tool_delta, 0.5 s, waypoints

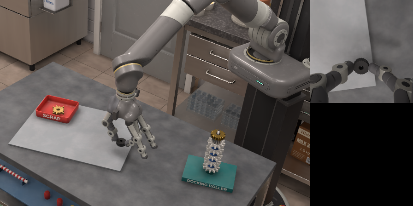R -8 1091 1334, 0 100 0, 89 0 -45, 27, tips 0 -27 176, 30 108 170, 0 24 178, -30 103 173. Camera 1154, 6 57 82, 100 -10 0

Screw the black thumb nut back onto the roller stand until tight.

R516584419500501467485t500510497i500491504m500486496r500494503
